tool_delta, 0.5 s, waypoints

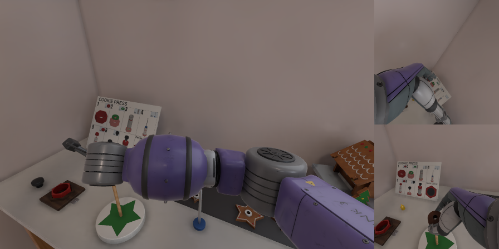R -216 349 395, -53 82 23, 40 0 92, 21, tips 16 21 124, 15 69 126, 6 45 63, -10 43 56. L -315 -44 259, 64 40 65, 72 0 -70, 96, tips 15 12 123, 21 -106 124, 4 -106 125, -13 -107 122. Base. Camera 550, 0 44 90, 100 0 0

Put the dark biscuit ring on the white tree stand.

R492499513500501500484t500506499i501493499m500500502r500500501 L500500500500500500500 B500500500
